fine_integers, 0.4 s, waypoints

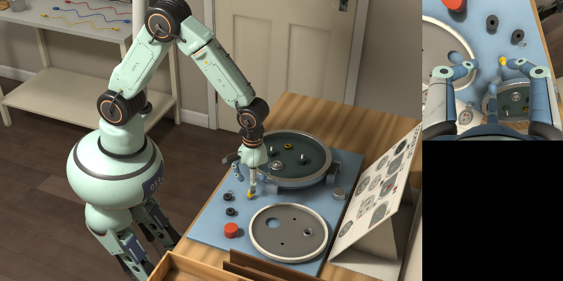R 428 -22 954, 0 1 -100, -38 92 1, 58, tips 0 -37 147, 32 18 147, -32 18 147. Base. Camera 844 -1206 2045, -34 73 -60, 92 40 -3
42826,-2211,95407,-6130,30806,120,5756,0,-3660,14667,3193,1846,14680,-3195,1839,14683,0,0,0

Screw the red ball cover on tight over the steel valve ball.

40944,-16113,93617,-12865,28672,-25,5769,0,-3669,14664,3167,1889,14669,-3176,1881,14673,-4,-6,0
